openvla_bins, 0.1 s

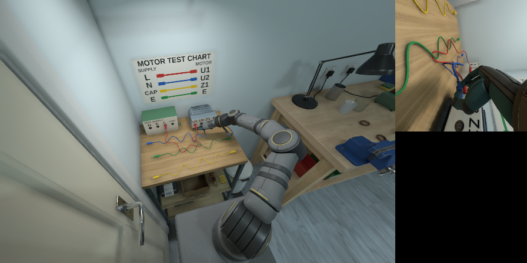R 31 -16 876, -30 16 94, -94 10 -32, 4, tips 16 27 91, 15 48 92, 6 38 53. Base. Head -14 48. Camera 694, 0 -67 -74

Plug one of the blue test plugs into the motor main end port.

128 128 128 128 128 128 0 128 128 128 128 128 128 128 128 128 128 128 128 128 128
